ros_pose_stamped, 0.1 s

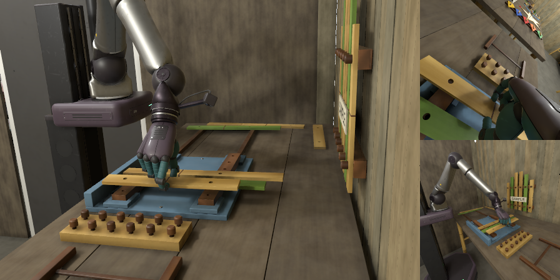R 421 -433 51, 0 11 -99, 2 -99 -11, 19, tips 17 23 107, 17 69 108, 6 45 63, -10 42 56, -22 42 51. Base. Camera 730 -1173 362, -26 93 -26, 96 26 -5
pose: {position: {x: 0.4214, y: -0.4329, z: 0.0506}, orientation: {x: -0.998, y: -0.011, z: 0.000, w: 0.057}}
gripper: {position: 0.0192}
thumb: {thumb_x: 0.0169, thumb_y: 0.0227, thumb_z: 0.1070}
index: {index_x: 0.0171, index_y: 0.0689, index_z: 0.1077}
middle: {middle_x: 0.0061, middle_y: 0.0447, middle_z: 0.0626}
ring: {ring_x: -0.0099, ring_y: 0.0421, ring_z: 0.0561}
little: {little_x: -0.0218, little_y: 0.0417, little_z: 0.0509}
base: {forward: 0.0000, left: 0.0000, turn_left: 0.000}

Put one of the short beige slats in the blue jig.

pose: {position: {x: 0.4205, y: -0.4328, z: 0.0485}, orientation: {x: -0.998, y: -0.012, z: 0.000, w: 0.056}}
gripper: {position: 0.0039}
thumb: {thumb_x: 0.0175, thumb_y: 0.0341, thumb_z: 0.1031}
index: {index_x: 0.0191, index_y: 0.0570, index_z: 0.1029}
middle: {middle_x: 0.0062, middle_y: 0.0448, middle_z: 0.0626}
ring: {ring_x: -0.0100, ring_y: 0.0422, ring_z: 0.0560}
little: {little_x: -0.0211, little_y: 0.0409, little_z: 0.0513}
base: {forward: -0.0001, left: -0.0001, turn_left: 0.000}
